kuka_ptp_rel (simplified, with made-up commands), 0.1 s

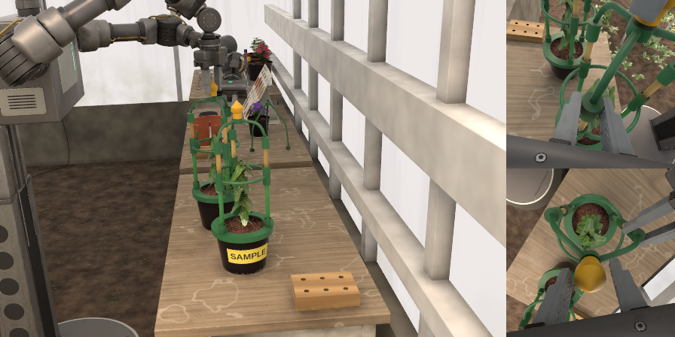R joints 124 -17 -130 72 -50 46 -136, 551 57 467, 0 0 -100, 66 75 0, 42. L joints 90 32 -105 74 -39 49 47, 596 119 377, -19 -80 -58, -97 23 0, 21. Torso joints 840. Base. Camera 525 -1654 805, 8 94 -34, 99 -10 -4

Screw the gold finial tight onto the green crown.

R: PTP_REL {A1 0.64, A2 -0.36, A3 -1.58, A4 0.44, A5 2.63, A6 0.57, A7 -6.03}
R: GRIP(37.8)
L: PTP_REL {A1 0.00, A2 -0.12, A3 -0.02, A4 -0.12, A5 -0.01, A6 0.01, A7 0.03}
L: GRIP(17.1)
